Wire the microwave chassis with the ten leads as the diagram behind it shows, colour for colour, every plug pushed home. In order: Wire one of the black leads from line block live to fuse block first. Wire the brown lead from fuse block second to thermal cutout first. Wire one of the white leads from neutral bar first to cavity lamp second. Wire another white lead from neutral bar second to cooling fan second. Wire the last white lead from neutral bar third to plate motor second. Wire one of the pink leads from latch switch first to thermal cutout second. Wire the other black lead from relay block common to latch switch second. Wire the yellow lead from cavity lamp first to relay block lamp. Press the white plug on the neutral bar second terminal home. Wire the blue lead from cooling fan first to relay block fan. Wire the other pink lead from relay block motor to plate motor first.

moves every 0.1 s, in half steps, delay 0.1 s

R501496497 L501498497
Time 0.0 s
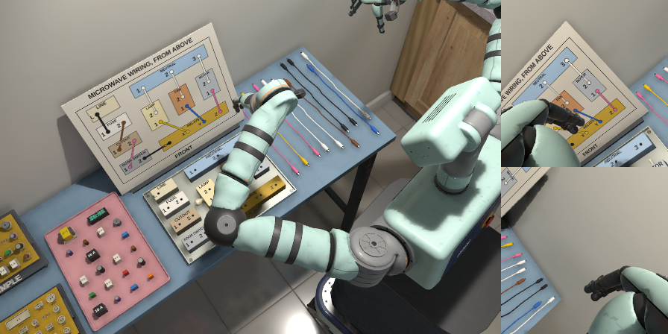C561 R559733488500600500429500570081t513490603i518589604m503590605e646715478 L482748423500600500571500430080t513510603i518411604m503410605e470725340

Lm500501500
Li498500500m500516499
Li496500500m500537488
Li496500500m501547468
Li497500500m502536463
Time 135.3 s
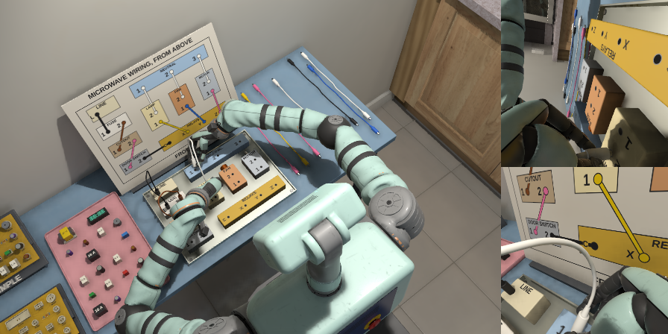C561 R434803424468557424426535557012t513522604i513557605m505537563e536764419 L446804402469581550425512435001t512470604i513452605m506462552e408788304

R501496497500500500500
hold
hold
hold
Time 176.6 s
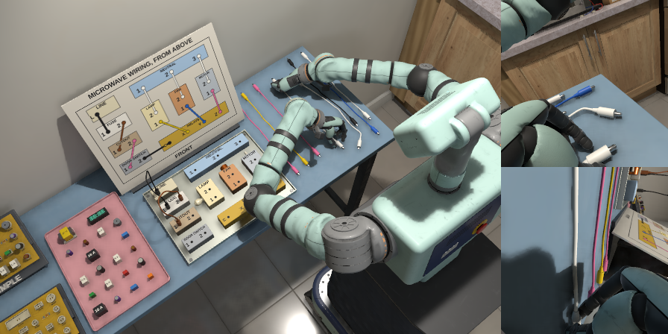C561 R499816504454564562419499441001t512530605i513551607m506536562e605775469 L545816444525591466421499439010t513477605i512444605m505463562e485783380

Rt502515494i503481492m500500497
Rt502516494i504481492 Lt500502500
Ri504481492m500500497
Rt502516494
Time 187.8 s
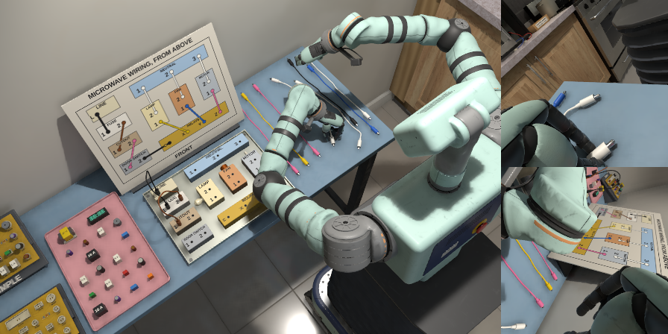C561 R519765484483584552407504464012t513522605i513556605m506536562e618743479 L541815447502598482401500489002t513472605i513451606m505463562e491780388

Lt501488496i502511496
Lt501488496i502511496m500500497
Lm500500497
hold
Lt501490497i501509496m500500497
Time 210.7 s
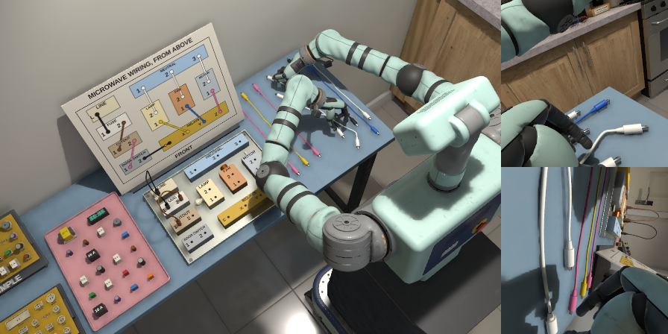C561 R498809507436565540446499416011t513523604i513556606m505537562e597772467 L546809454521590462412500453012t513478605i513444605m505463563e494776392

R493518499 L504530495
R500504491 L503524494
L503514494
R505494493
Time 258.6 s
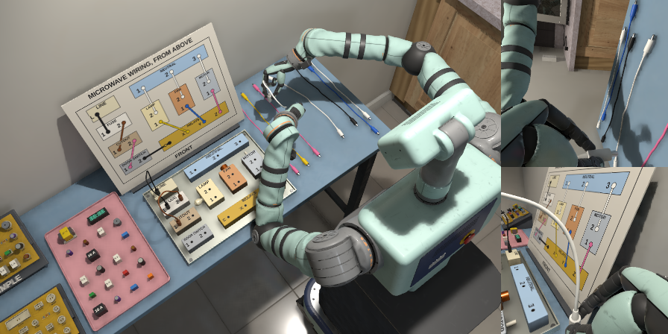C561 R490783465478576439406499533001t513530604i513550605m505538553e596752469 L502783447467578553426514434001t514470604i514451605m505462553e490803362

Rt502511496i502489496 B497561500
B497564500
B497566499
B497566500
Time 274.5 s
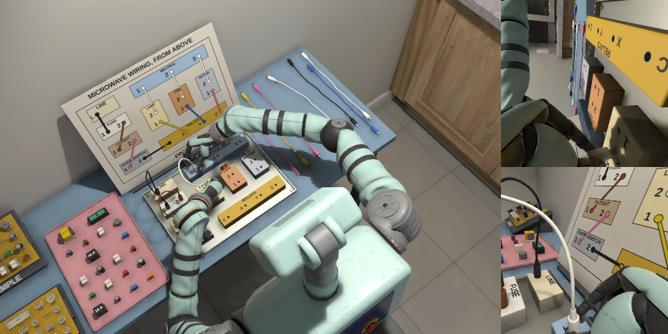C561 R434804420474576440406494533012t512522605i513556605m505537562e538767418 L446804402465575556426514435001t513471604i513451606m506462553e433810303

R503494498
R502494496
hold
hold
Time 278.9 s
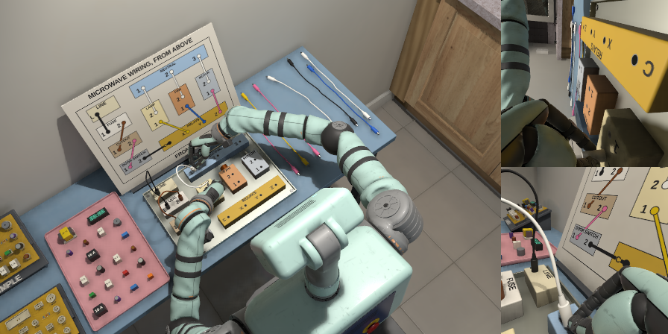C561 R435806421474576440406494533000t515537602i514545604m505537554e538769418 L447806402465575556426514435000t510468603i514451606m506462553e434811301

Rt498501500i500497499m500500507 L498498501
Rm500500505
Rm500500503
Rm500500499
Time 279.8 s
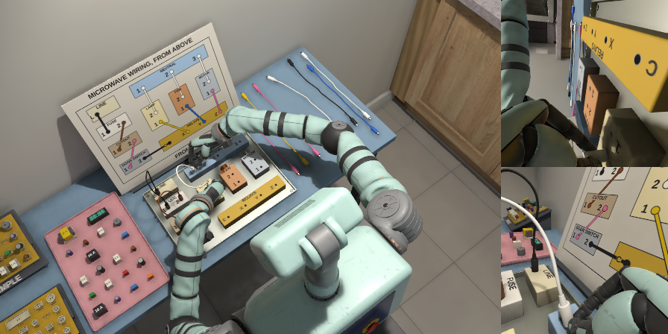C561 R435806421474576440406494533000t514536603i514546604m505537560e538768418 L447806402465575556426514435000t511469604i513452606m506462553e433811302

Rt499487502i499510502m500500502
Ri499507501
hold
Rt499497500i500501500 Lt511476489
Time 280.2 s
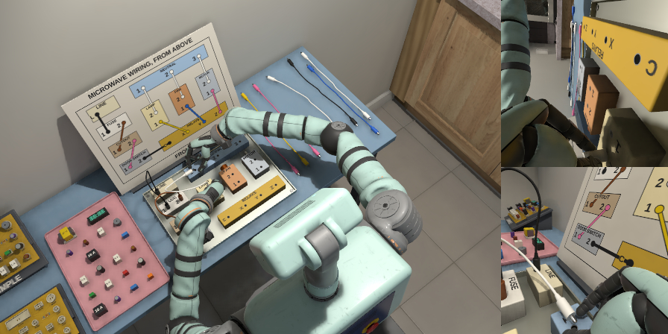C561 R435807420474576440406494533010t513524604i513556606m506537562e538769417 L447806402465575556426514435000t511469604i513452606m506462553e433811302

Rt499497500
hold
Rt499500500
Rt500501500
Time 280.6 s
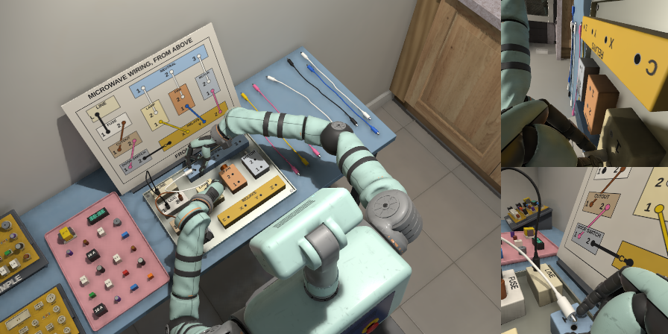C561 R435807420474576440406494533013t513521604i513557606m506537562e538769417 L447806402465575556426514435000t512470604i513452606m506462553e433811302

hold
hold
hold
hold
hold
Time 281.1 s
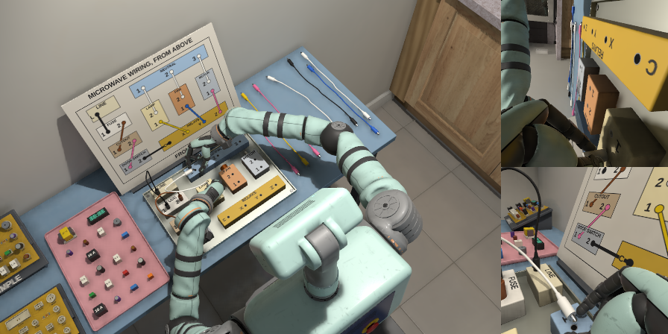C561 R435807420474576440406494533012t513522604i513557606m506537562e538769417 L447806402465575556426514435000t513470604i513452606m506462553e433811302

hold
R499492498 Lt502480491
R496486498
R496484498
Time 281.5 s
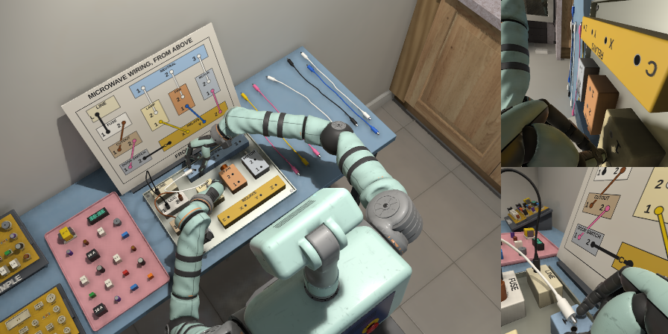C561 R435806420474576440406494533012t513522604i513557606m506537562e538768418 L447806402465575556426514435000t520466603i513453606m506462553e433811302

R498484497 Lt498482492i505525487
hold
hold
R499498498
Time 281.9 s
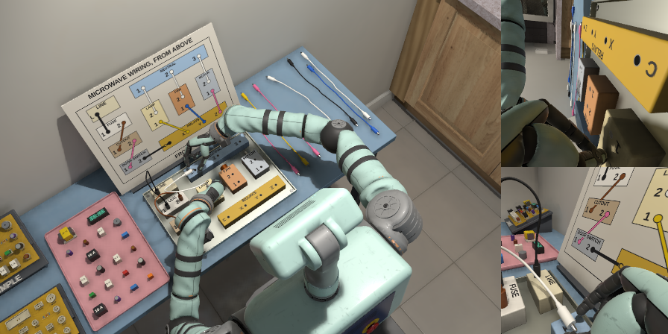C561 R434804420474576440406494533012t513522604i513557606m506537562e538767418 L447806402465575556426514435000t520466603i514453606m506462553e433811302

Lt497482491
hold
L498500501t496482492i505526486
L498498501t497486494i504520490
Lt499495499i501507498
L498498501t500501500i500499500
Li500498500
Lt500502500i500498500
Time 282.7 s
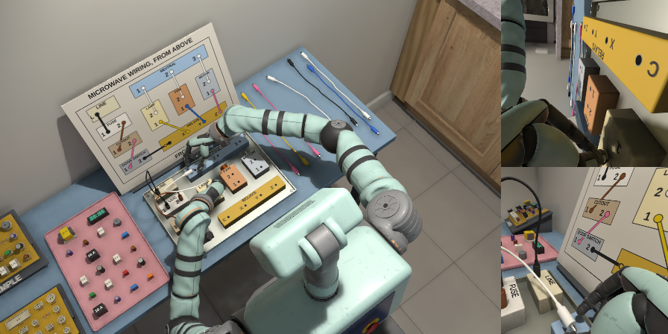C561 R434804420474576440406494533012t513522604i513557606m506537562e537767418 L447806402465575556426514434000t520467603i513451606m506462553e433811302

Lt500503500i500498500
Lt498507500i499494499m500500501
Lt494511501i499492499m500499503
Lt492512501i500494499m500501506
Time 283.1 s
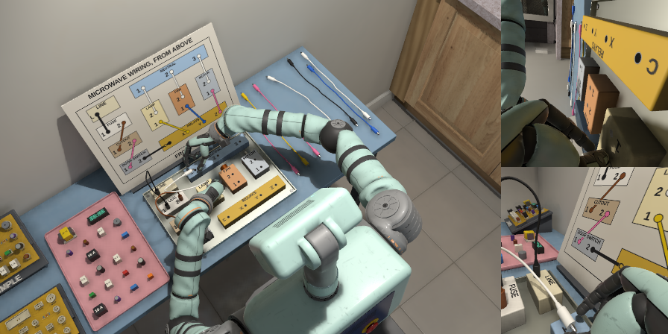C561 R434804420474576440406494533012t513522604i513557606m506537562e537767418 L446806402465575556426514434004t520471603i513447605m506462553e433811302

Lt493509501i500498500m500503505
R503494498t500501500i500499500 L502494496t497501501m499501505
R506480506 L508476486m500501503e505502504
R510466513 L515456478t500502500i500496500m500500502
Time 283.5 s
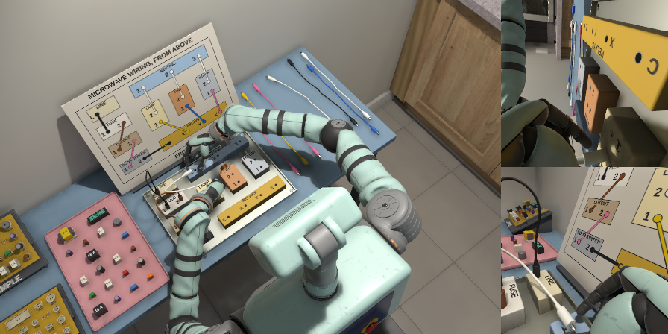C561 R434803420474576440406494533012t513522604i513556606m506537562e538767418 L447805401465575556426514434014t513480605i513443605m505464560e433811302

R512464514 L515440478i500495500m500500502
R513464511e505478509 L512428481
R511468507e506480506 L509428483499496498500
R510474506e505486504 L506436485498492497500
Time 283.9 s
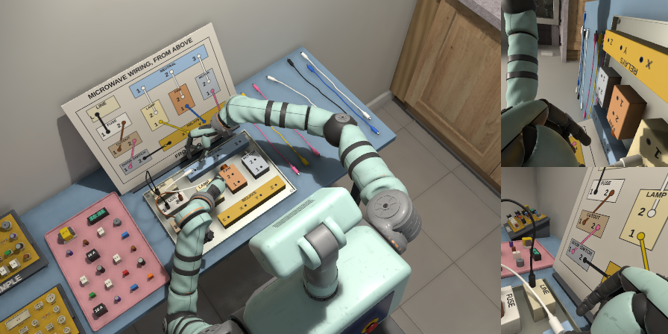C561 R437796424474576441406494533011t513523604i513556606m506537562e540763420 L449792397465575556426514434018t513482604i513439605m505464562e432809306

R509476504 L503444489498486497500
R508482502 L501454493497482495500
R506486499 L496468498496478493500
L495480498493474492500e499484526
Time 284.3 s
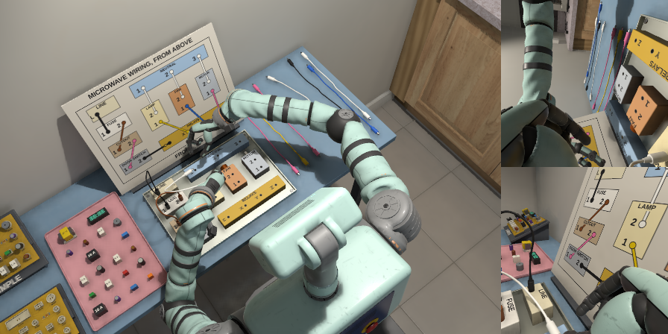C561 R438792425474576441406494533011t513523604i513556606m506537562e541760421 L449781395462578550435516426019t513483604i513438605m505464562e431804314

L492490498492470491500e490482519
R501496497 L490496499494468490500e495488516
L488498500494468490500e498488517
L489500501492468491500e491482517
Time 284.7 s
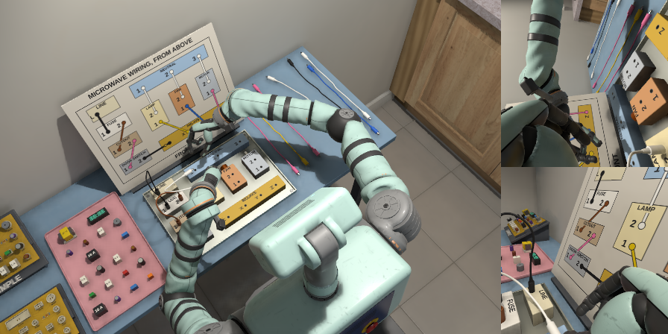C561 R438792425474576440406494533011t513523604i513556606m506537562e542760421 L447780395458583536455516412019t513483604i513438605m505464562e430801318

L489498501492468491500e487478517
L490500499494468490500e492482518
L490498499494466490500e505488520
L488498500494466490500e509488520
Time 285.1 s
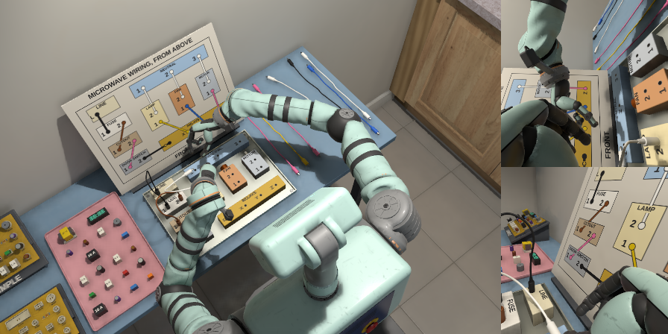C561 R438792425474576440406494533011t513523604i513556606m506537562e542760421 L444781395458588521480513403019t513483604i513438605m505464562e429797322

L488498500492468491500e504484519
L488500500492468491500e502484520
L488500500494468490500e505486520
L488500500494468490500e509488520
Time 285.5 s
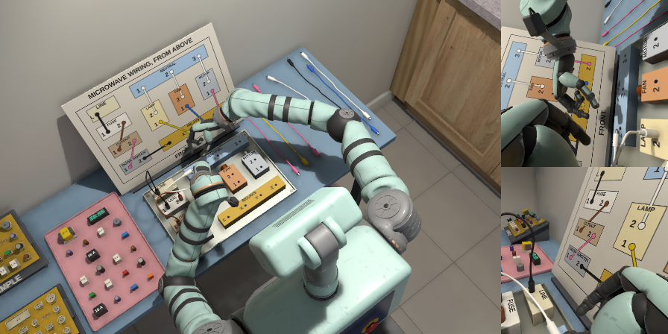C561 R438792425474576440406494533011t513523604i513556606m506537562e542759421 L442781395462592505506508400019t513483604i513438605m505464562e431794327

L488498500492468491500e514488520
L490498499493470492500e520492519
L495496498497482495500e511496512
hold
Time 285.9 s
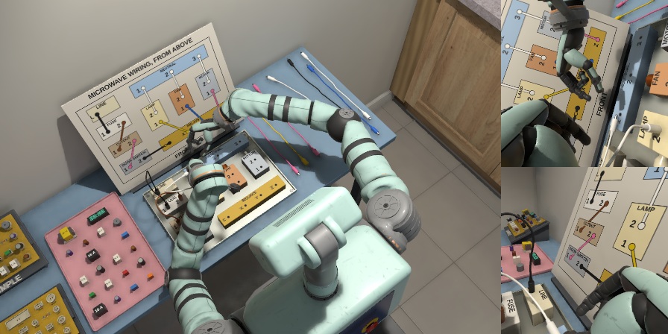C561 R438792425474576440406494533011t513523604i513556606m506537562e542759421 L439782395468595493528502404019t513483604i513438605m505464562e435793331

hold
hold
hold
L497510495t500497500i500502500e465490487
L492524493500498500500e442484475
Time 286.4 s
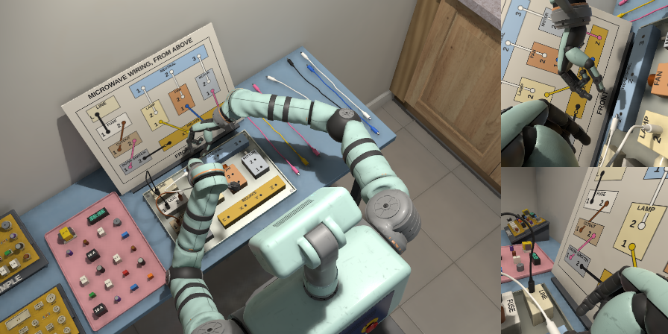C561 R438792425474576440406494533011t513523604i513556606m506537562e542760421 L439782395469595493529502404019t513483604i513438605m505464562e435793332

L489530493t500493499i500506499m500500498e450490473
L489532493t500499500i499500500m500499500
L490530494t500496500i500504500
L491526496t500502501i500499501
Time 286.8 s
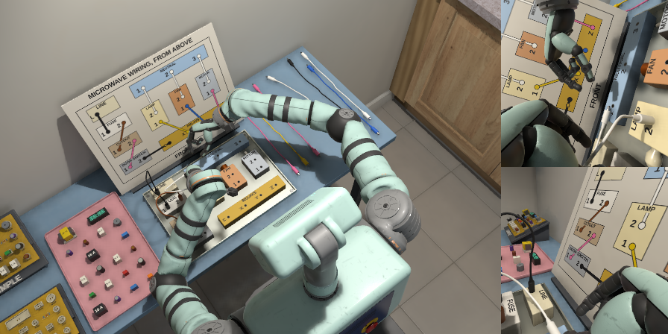C561 R438792425474576440406494533011t513523604i513556606m506537562e542760421 L437790395469595492530502405013t513478604i513441605m505463561e426792326

L495516496m500500501
Li500499500
hold
L501496497t500496500i500504500
Lt500494500i500505500
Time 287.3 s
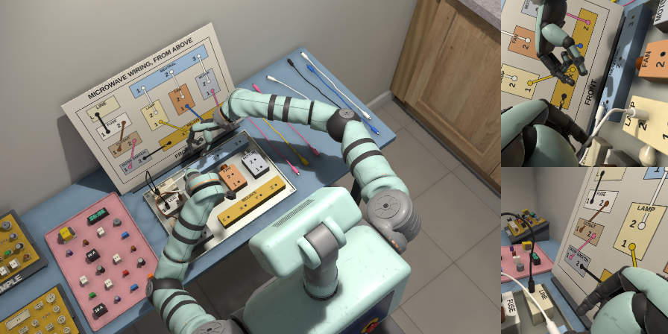C561 R438792425474576440406494533011t513523604i513556606m506537562e542760421 L435793394469595492530502405014t513479605i513441605m505463562e424792323

Lt500494500i500505500
Lt500494500i500506500
Lt500494500i500505500
Lt500494500i501506500
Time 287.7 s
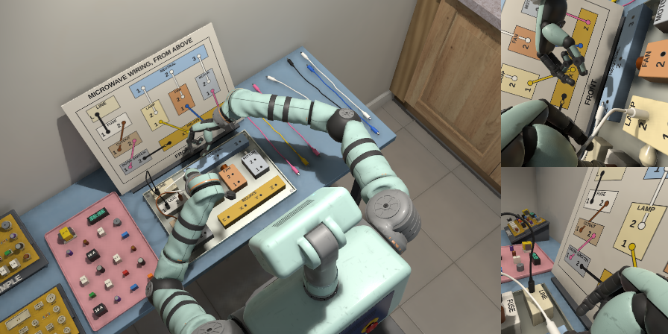C561 R438792425474576440406494533011t513523604i513556606m506537562e542760421 L435793394469595492530502405005t513473605i513447606m505463562e424792323

Lt500494500i501506500
Lt500494500i501506500
Lt500495499i501506499
Lt500495498i500505498
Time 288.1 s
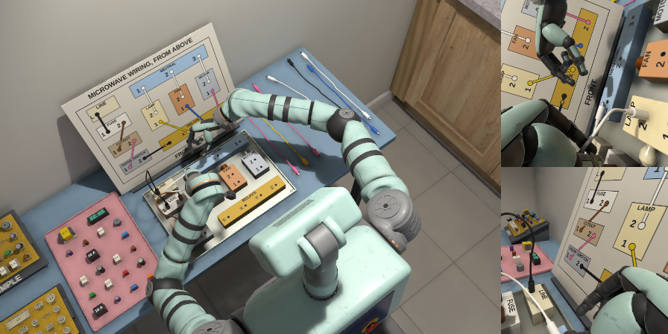C561 R438792425474576440406494533011t513523604i513556606m506537562e542760421 L435793394469595492530502405000t513466605i514454606m505463562e424792323

Lt500490497i501509497m500500498
Lt500494498i500505498m500500497
Li501505499
L501494497t501493498i501507498m500500497
L503476501t501489496i502511496m500500497
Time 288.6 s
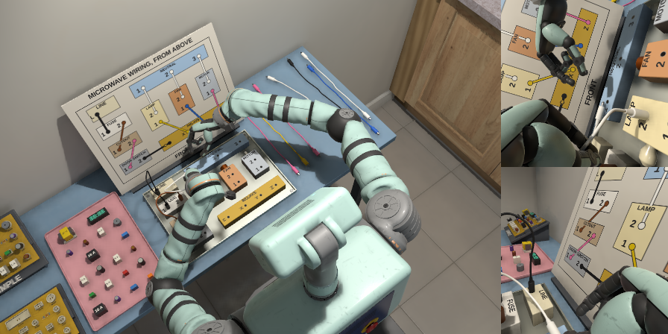C561 R438792425474576440406494533011t513523604i513556606m506537562e542760421 L435793394469595492530502405000t512464604i514455606m505463560e424792323

L505458504t501488496i502513495
L504454507501504502500m500500497
L504456507501508502500
L504458507501512502500m500500498
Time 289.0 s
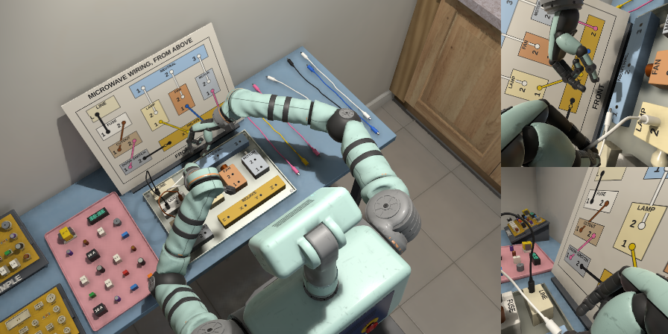C561 R438792425474576440406494533011t513523604i513556606m506537562e542760421 L436786396469595493528502404000t512463605i514457606m505463557e425790327

L505460509503518501500m500500498
L505462509503524501500
L505464509503528501500m500499498
L503466510504532500500
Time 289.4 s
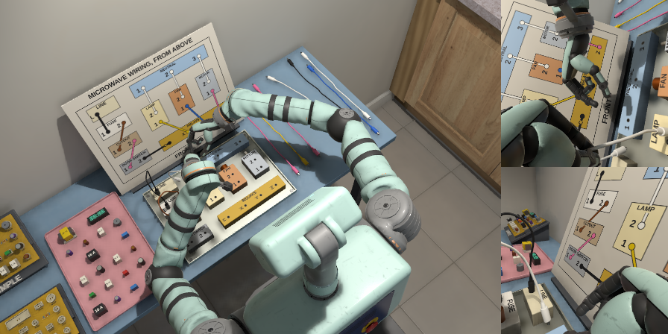C561 R438792425474576440406494533011t513523604i513556606m506537562e542760421 L437779399467594498515503401000t512463605i514457606m505463554e424785330

L503468510504534500500
L503470510504536500500
L503472510505536502500
L503468510506536503500
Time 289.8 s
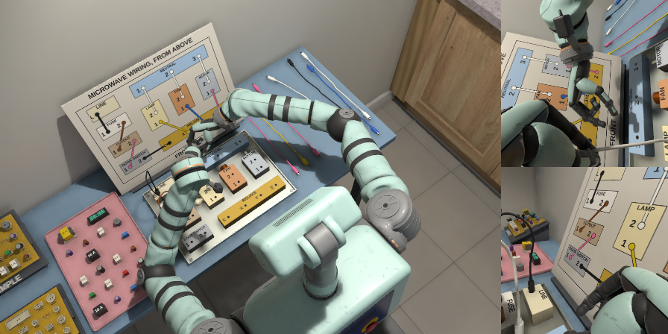C561 R438792425474576440406494533011t513523604i513556606m506537562e542760421 L438773402468594509489506401000t512463605i514457606m505462553e420782330

L503468510507536505500
L503470510508536507500
L503470510508536507500t501487495
L503476510507534508500
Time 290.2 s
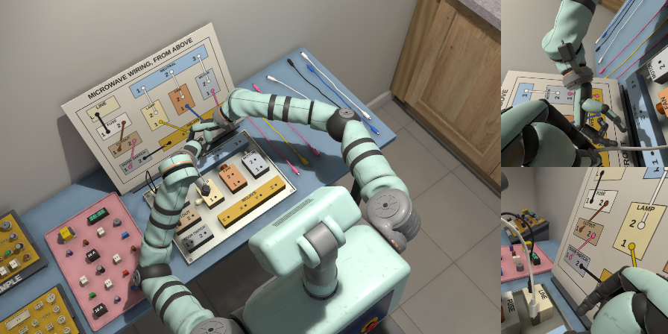C561 R438792425474576440406494533011t513523604i513556606m506537562e542759422 L438768406468592522462509408000t513464605i514457605m505462553e418780330

L504484511508534509500
L502484512510534510500e507504505
L501484511509532508500e507504505
L501488506505518504500
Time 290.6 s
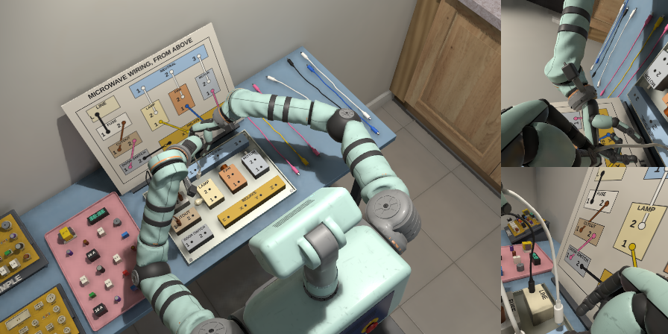C561 R438792425474576440406494533011t513523604i513556606m506537562e542760421 L439764409470588536439511422000t513464605i514457605m505462553e418779330

hold
L502496496503500501500
hold
L501496497500500500500
